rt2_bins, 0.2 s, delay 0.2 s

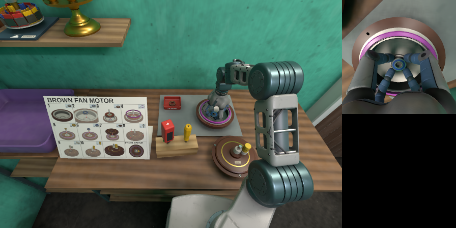R 620 33 856, 0 0 -100, 94 35 0, 40, tips 0 -30 157, 30 0 157, 0 29 157, -29 0 157. Base. Head 9 51. Camera 15 175 1555, 62 10 -78, 16 -99 0

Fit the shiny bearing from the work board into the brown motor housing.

0 128 128 135 128 128 128 188 128 127 128 128 128 128 128 128 128 128 128 128 128 128 128 128 128
